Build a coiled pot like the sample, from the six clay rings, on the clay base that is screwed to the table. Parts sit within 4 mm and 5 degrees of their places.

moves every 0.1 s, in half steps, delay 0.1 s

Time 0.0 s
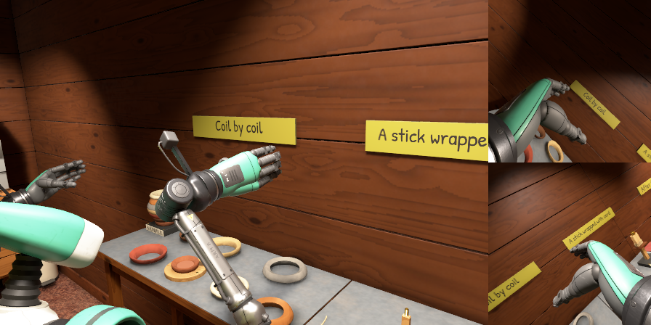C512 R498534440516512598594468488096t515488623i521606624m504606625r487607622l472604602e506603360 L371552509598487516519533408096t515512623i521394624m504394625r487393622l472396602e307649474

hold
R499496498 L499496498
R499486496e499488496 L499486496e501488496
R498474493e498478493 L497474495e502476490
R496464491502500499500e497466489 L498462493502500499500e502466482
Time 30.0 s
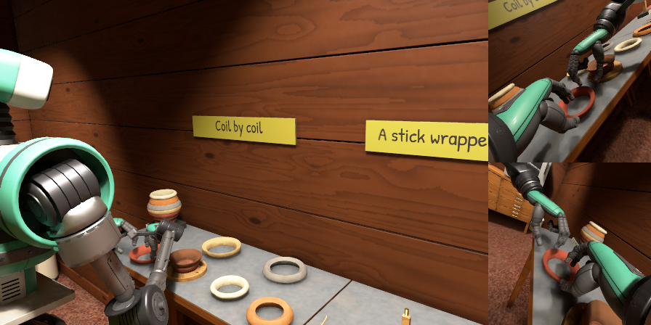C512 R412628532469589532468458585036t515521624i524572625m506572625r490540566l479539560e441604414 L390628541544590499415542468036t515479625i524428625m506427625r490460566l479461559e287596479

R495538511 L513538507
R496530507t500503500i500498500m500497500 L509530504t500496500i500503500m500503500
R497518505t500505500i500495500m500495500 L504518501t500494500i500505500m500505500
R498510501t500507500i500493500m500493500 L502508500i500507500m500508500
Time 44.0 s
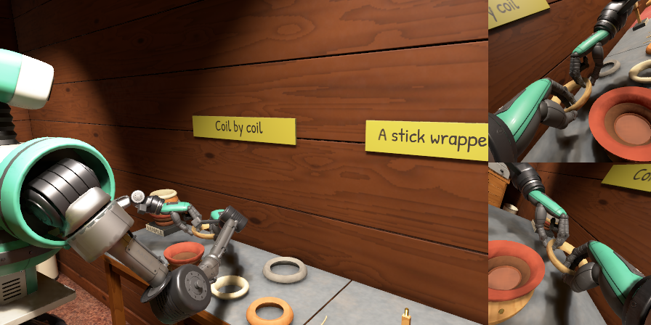C512 R466614530480588544481452586009t516535623i523559624m506560625r490543556l478541551e462593411 L448614542548588498413547486009t516465624i524441625m508442625r490458556l478459551e330595507

R435494415 L437494416
R438500420 L440500421
R445510430 L448508429
R457516444 L457516442
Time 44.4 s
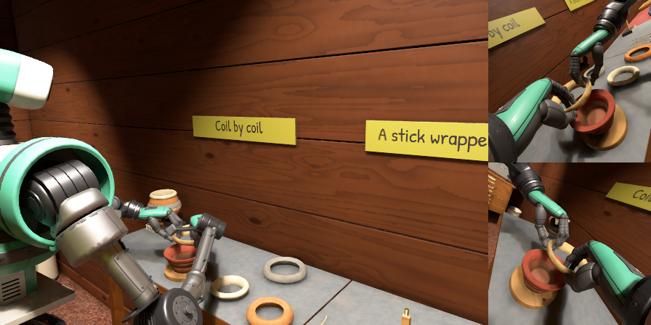C512 R452613513480587545481452586009t516535623i523559624m506560625r490543556l478541551e460595392 L434613525548588499413548486009t516466624i524441625m508442625r490458556l478459551e313599499

R471520462 L471518462
R485518480 L485518480
R494514492 L494512490
R497508497 L497508495
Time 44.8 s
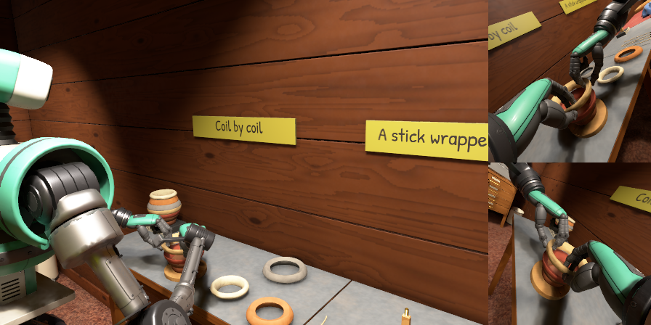C512 R447617506480587544481452586009t516535623i523559624m506560625r490543556l478541551e457595382 L428616518548588499413548486009t516466624i524441625m508442625r490458556l478459551e304599493

R499502498t501524490m500486493
hold
hold
R500500500 Li497515494m498514492r500499499
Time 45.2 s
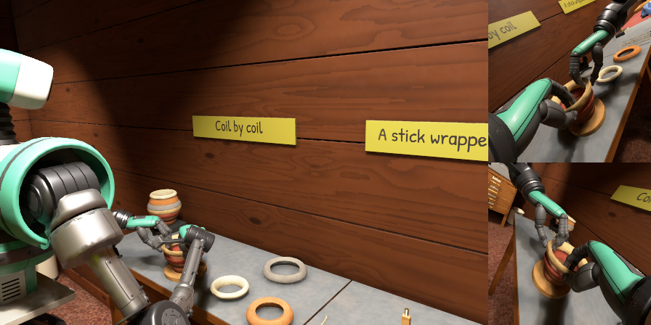C512 R447618506480587544481452586009t516535623i523559624m507559625r490543556l478541551e457595382 L428617517548588498413548486009t516466624i525441625m508442625r490458556l478459551e304599493

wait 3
R500504500 L500502498
R502508500500500502500 L502508499
R502510500 L502510499
R500510500 L502508500
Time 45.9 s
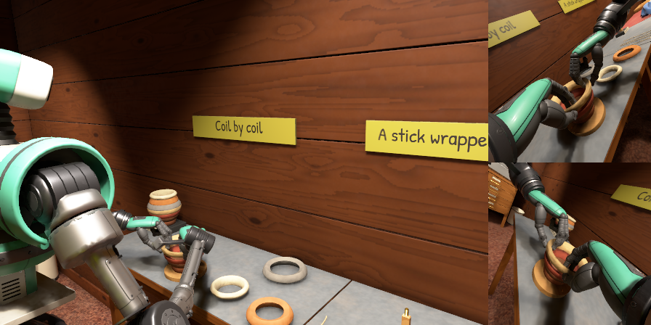C512 R447618506479587544481452586009t516535623i523559624m507559625r490543556l478541551e456595382 L428618517548588498413547486009t516466624i525441625m508442625r490457556l478459551e304600493

L500506500
hold
hold
hold
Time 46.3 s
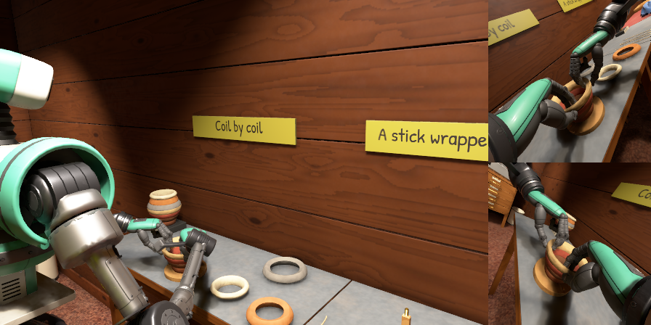C512 R447620506479587544481452586009t516535623i523559624m507559624r490543556l478541551e456595382 L428619517548588498413548486009t516466624i525441625m508442625r490457556l478459551e304600493

Rt500513496i499494498m499493497 Lt500485495i498508497m498508496
Rt499500500i500499500m500499500 Lt501500500i500501500m500501500
Rt500499500i500501500m500501500 Lt500501500i500499500m500499500
R500500500t500499500i500502500m500502500 Lt500501500i500498500m501498500
Rt500499500i500503500m500502500 Lt500501500i500497500m500497500
Rt500498500i500503500m500503500 Lt500501500i500497500m500497500
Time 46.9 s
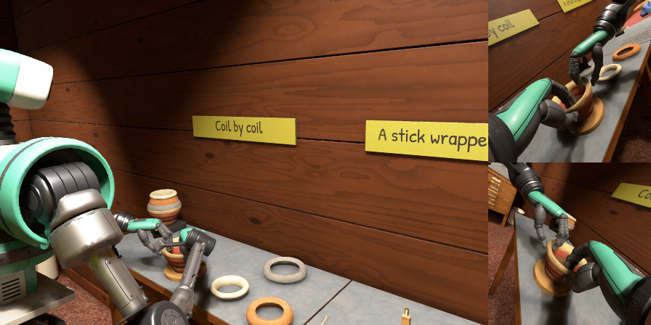C512 R447620506479587544481452586014t515532624i524562624m507562625r490543556l478541551e456595382 L428619517548588498413548487015t516469624i525439626m508440625r490457556l478459551e304600493

Rt500490500i500509500m500509500r500498504l500500502 Lt499507500i500492500m500491500r500501504l500500502
Rt500490500i500509500m500510500r500499503l500499503 Lt499512499i499490500m499489500r500501503l500501503
Ri500507501r500498507l501498506 Lt499509500r500502507l501502506
Rt500496501m499504500l500499504 Lt499504500r500501504
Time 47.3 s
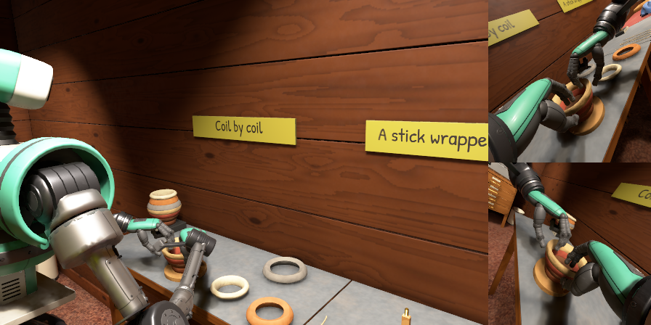C512 R447620506479587544481452586033t515523624i524571625m507571625r490542560l478540554e456595382 L428619517548588498413548487035t515479624i524429626m507429625r490459560l478460554e304600493

Ri500501501r500500504 Ll500500503
Ri500501500r500500502l500500502 Lt500499500r500500502l500500502
Rr500500502 Lr500500502l500500502
Lr500500502l501501502
Rr500500502l500500502 Lr500500502
Rr500499501
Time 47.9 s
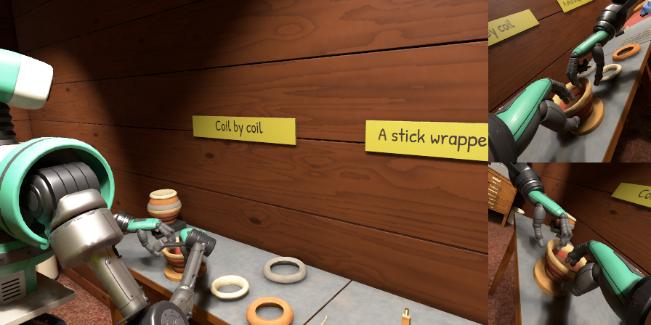C512 R447620506479587544481452586036t515521625i524572625m506573625r490541566l478539559e456595382 L428619517548588498413548487036t515479624i524428626m507428625r490459565l479461559e304600493

hold
R500492498 L498492500
R501480494 L494480499
R504462491e505496495 L490460499
R511444490 L489442501
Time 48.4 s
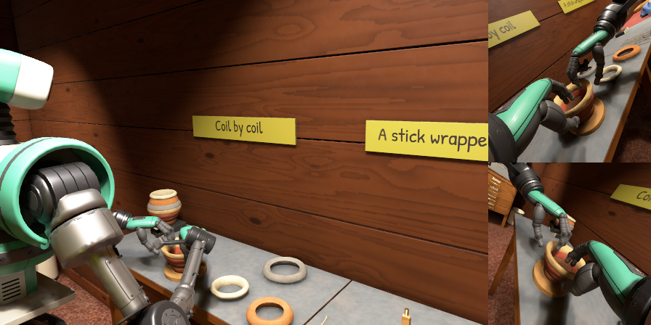C512 R447616505479587544481452586036t515521625i524572625m506573625r490540566l478540559e457595381 L427615517548588498413548487036t515479624i524428626m507428625r490459565l479461559e303599494

R530448504499504496500 L491432520e507492522
R561472530499508489500 L495434552
R585496548498510485500 L480444569
R593508555498512485500 L446458565
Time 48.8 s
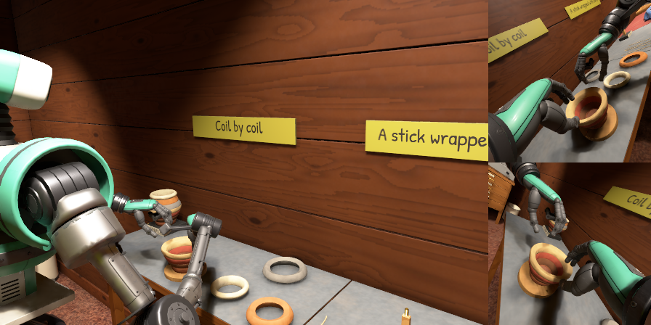C512 R459609509486589544482454587036t515521625i524572625m506573625r490540566l478540559e461593386 L425602526548588499413547487036t515479624i524428626m507428625r490459565l479461559e304596501

R593512548498514483500 L419470541
R592512542499516481500 L412482515
R595514539499516479500 L427490496
R598518537497516479500 L449496489
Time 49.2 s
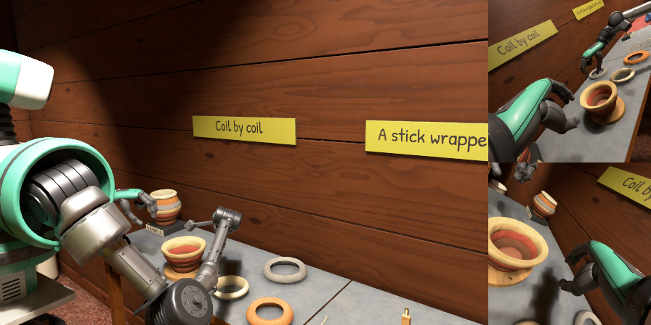C512 R477612518500590543485458589036t515521625i524572625m506573625r490540566l478540559e464592394 L410598532548588499413548486036t515479624i524428626m507428625r490459565l479461559e293589502

R600520536497518479500 L473500491
R601522534497518479500 L490500498
R600524528498518477500
R602526522498520475500
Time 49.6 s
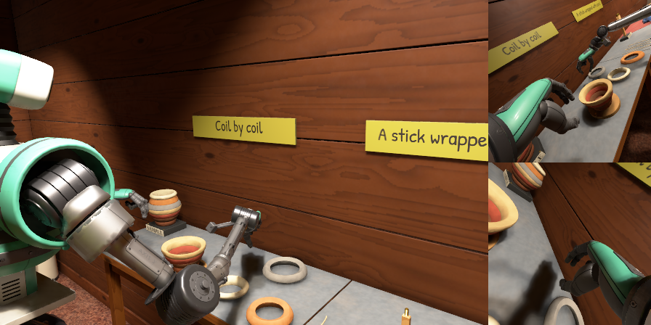C512 R499617524518590539490462592036t515521625i524572625m506573625r490540566l478540559e467590404 L405597531548588498413548486036t515479624i524428626m507428625r490459565l479461559e285586499

R594530513498520477500
R581530504497518479500
R563528495497514481500
R541520492498510485500
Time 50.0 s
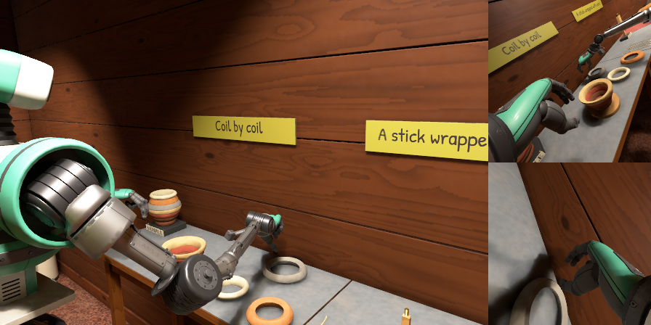C512 R520623526538586533497466594036t515521625i524572625m506573625r490540566l478540559e468588412 L405597531548588498413547486036t515479624i524428626m507428625r490459565l479461559e285586499

R521514491500506492500
R510508494501504496500
R505504495
hold
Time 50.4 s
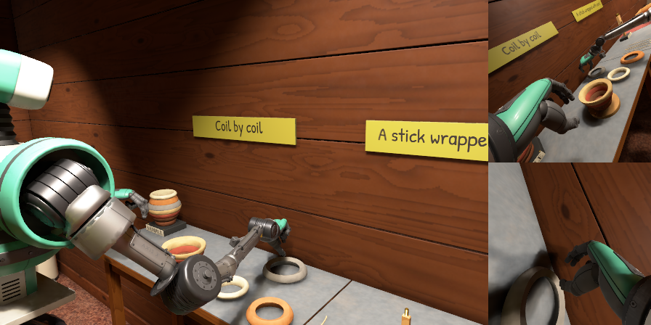C512 R523625524542585531499466594036t515521625i524572625m506573625r490540566l478540559e467589412 L405597531548588498413547486036t515479624i524428626m507428625r490459565l479461559e285586499

hold
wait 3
R500510502
R499522504
R500536508500500498500
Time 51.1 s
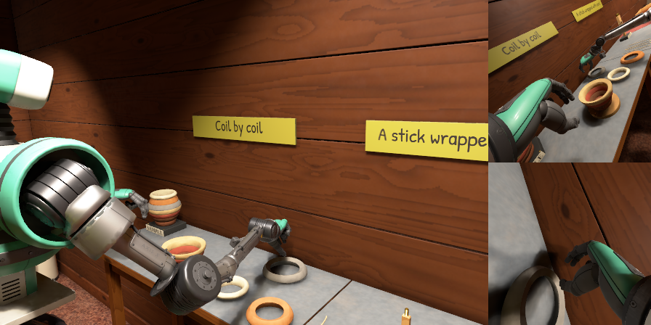C512 R523627524543585531499466594036t515521625i524572625m506573625r490540566l478540559e467589412 L405597531548588498413547486036t515479624i524428626m507428625r490459565l479461559e285586499

R499542510
R500538508
R501528504t500504500i500498500m500498500
R500516502t500505500i500495500m500496500
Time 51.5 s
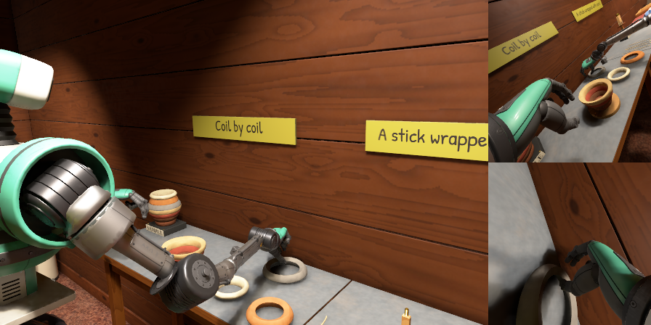C512 R523635526543585531498466594036t515521625i524572625m506573625r490540566l478540559e466589415 L405597531548588498413547486036t515479624i524428626m507428625r490459565l479461559e285586499

R498508500t500506500i500493500m500493500
R500504500t500505500i500495500m500496500
Rt500505500i500495500m500496500
R500500500t500501499i500498500
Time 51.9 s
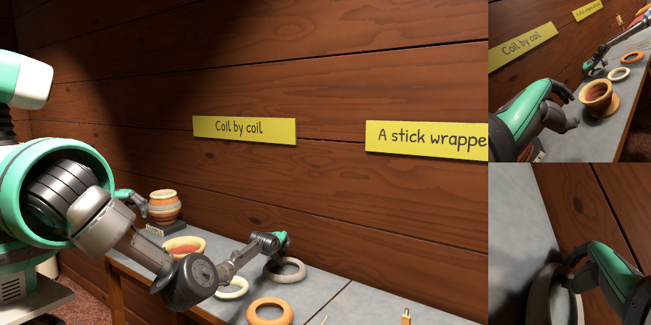C512 R523637526543585531498466594024t515527625i524566625m506567625r490540566l478540559e466589416 L405597531548588498413547486036t515479624i524428626m507428625r490459565l479461559e285586499

Rt500507498i500498499m500498499r500500499l501500499
Rt501515495i499494498m500494498r500500497l501500498
Rt502525491i498490496m500490495l501500497
Rt503527489i498488496m500489495r500500497
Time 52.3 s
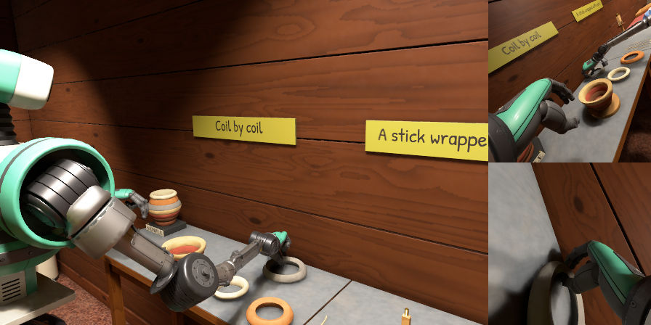C512 R523637526543585531498466594015t516532623i523563625m506562624r490540564l479540558e466589416 L405597531548588498413547486036t515479624i524428626m507428625r490459565l479461559e285586499

Ri498485495m499490496r500500497l500500498
Rr500500497l500500498
Rt502525490m499489496r500500497l500500498
R500490500r500500497l501501498
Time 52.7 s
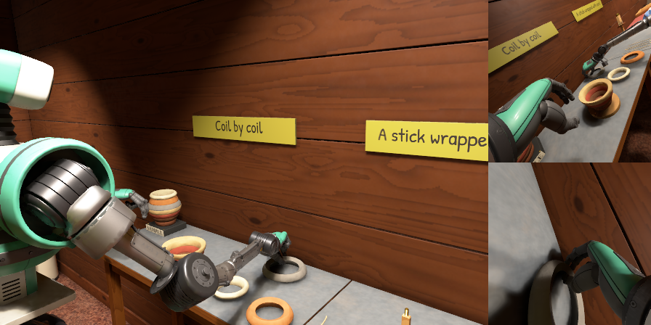C512 R523637526543585531498466594013t516534623i523563625m505561623r490540561l479540555e466589416 L405597531548588498413547486036t515479624i524428626m507428625r490459565l479461559e285586499

R500482500l501501498
R500472498
R499468498t502526489m500491496r500501498l500500498
R498470500
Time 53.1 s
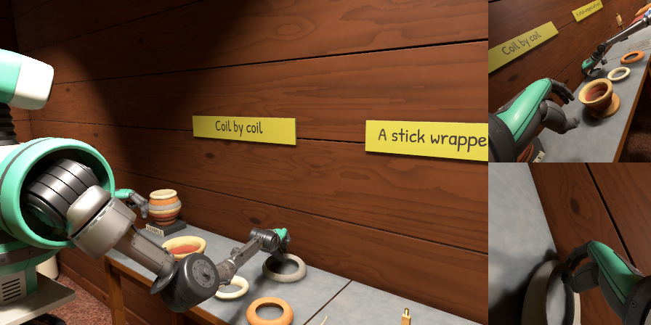C512 R523632526543584532498466594013t517533624i523562625m505560623r491540558l479541553e466589414 L405597531548588498413547486036t515479624i524428626m507428625r490459565l479461559e285586499

R498478500
R500486500t501527488r499501499l500501499
R500492500498500500500
hold
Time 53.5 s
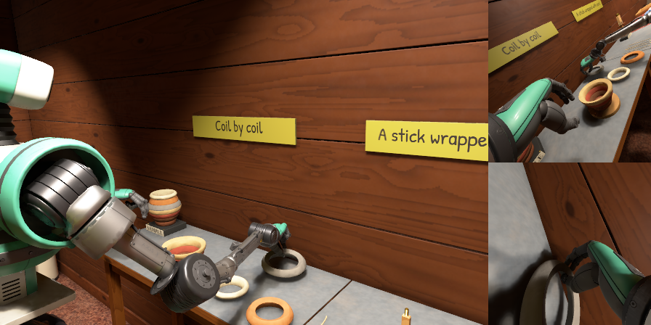C512 R523629526543584532498466594013t517533624i523562625m505560623r490541557l479541551e466589414 L405597531548588498413547486036t515479624i524428626m507428625r490459565l479461559e285586499

Rt500527488r500502499
hold
hold
hold
R498486500498500501500
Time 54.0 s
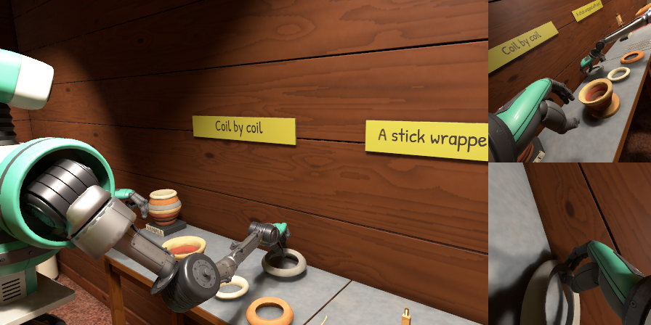C512 R523629526543584531498466594013t517533624i523562625m505560623r490543556l478542551e467589414 L405597531548588498413547486036t515479624i524428626m507428625r490459565l479461559e285586499

R496470501496500501500
R487448503492500498500
R470436503490498498500
R445430505490496498500
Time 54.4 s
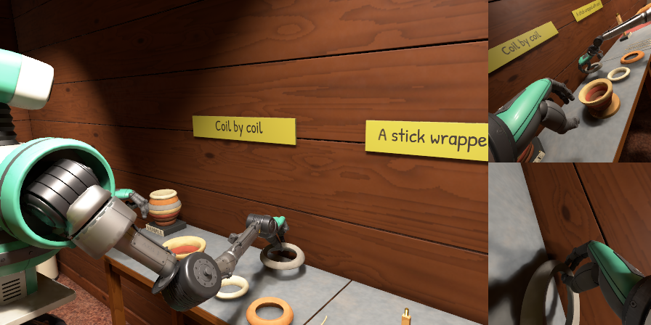C512 R521622527544585528498469595013t517533624i523562625m505560623r490543556l478542551e467588414 L405597531548588498413547486036t515479624i524428626m507428625r490459565l479461559e285586499

R422434507490496498500
R403446508492494498500e481516503
R392462510494492499500t499527488
R386476510496492499500
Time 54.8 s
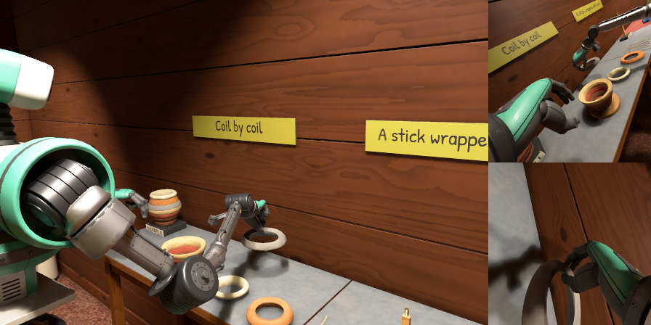C512 R502609529544586526493475596013t516533624i523562625m505560623r490543556l478542551e464591414 L405597531548588498413547486036t515479624i524428626m507428625r490459565l479461559e285586499

R384486510498492500500
R385492508498492501500
R385496508498494501500
R384496510498494500500
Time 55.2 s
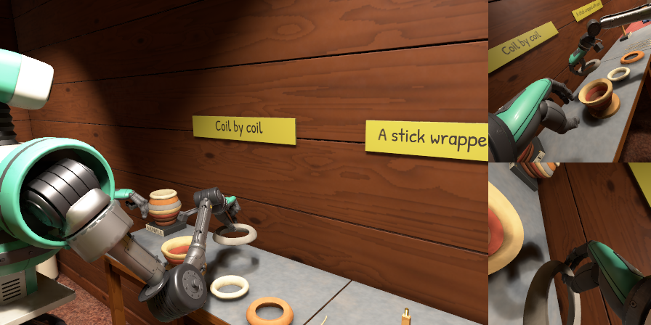C512 R477607531542586527488476596013t516533623i523562625m505560624r490543556l478542551e457596416 L405597531548588498413547486036t515479624i524428626m507428625r490459565l479461559e285586499

R384498510500492500500
R386498508500492500500
R389502507498492501500
R402508506498494501500
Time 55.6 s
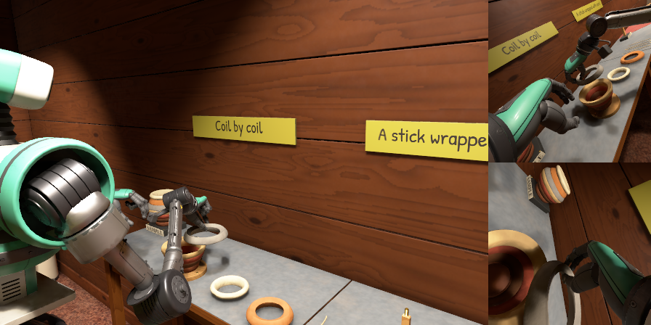C512 R453607534541586529483475596013t516533623i523562625m505560624r490543556l478542551e449600419 L405597531548588498413547486036t515479624i524428626m507428625r490459565l479461559e285586499

R420514505500496500500
R448518503500496500500
R471518501
R487510501 L500500498
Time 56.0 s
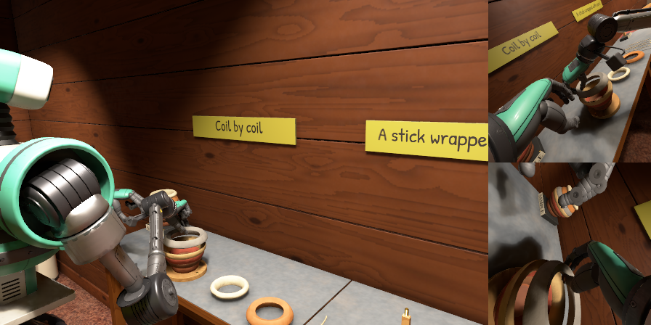C512 R441611535540586531481475595013t516533623i523562625m505560624r490543556l478542551e443602420 L405597531548588498413547486036t515479624i524428626m507428625r490459565l479461559e285586499

R494504500e506498501
Re510496501
hold
R500498500
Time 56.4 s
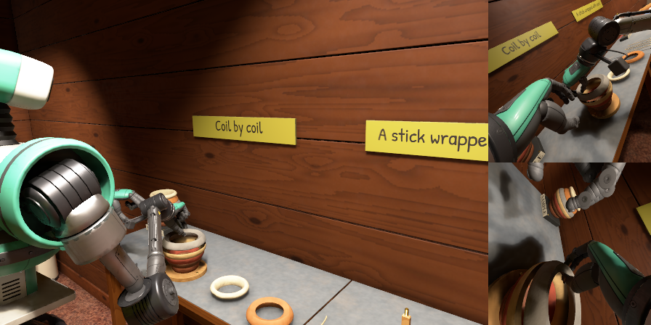C512 R440612535540586531481475595013t516533623i523562625m505560624r490543556l478542551e444602420 L405597531548588498413547486036t515479624i524428626m507428625r490459565l479461559e285586499

hold
hold
hold
R499500498502500499500
R497504495504500499500
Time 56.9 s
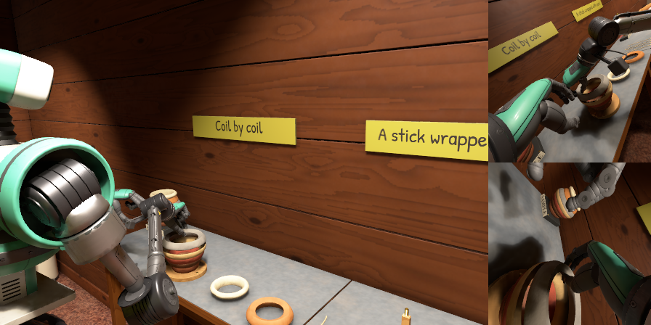C512 R440612535540586531481475595013t515533623i523562625m505560624r490543556l478542551e444602420 L405598531548588498413547486036t515479624i524428626m507428625r490459565l479461559e285586499

R497508495t499526489
R499508496502500500500
R500506498
hold
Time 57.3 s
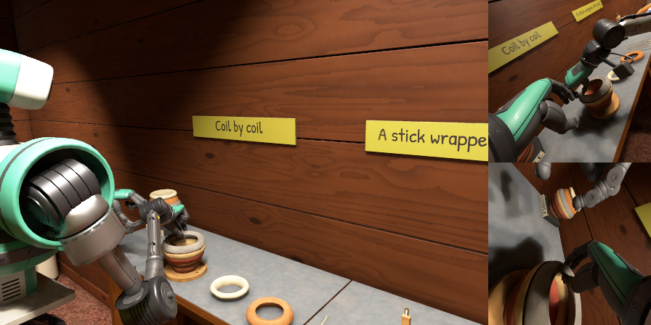C512 R440614534540585533481472594013t515533623i523562625m505560624r490543556l478542551e443603418 L405597531548588498413547486036t515479624i524428626m507428625r490459565l479461559e285586499

R500498500
hold
R498500500500500500500t499520492i499490496m500494497
Rt499507498i500496499m500498499
Rt500499500i500501500m500501500
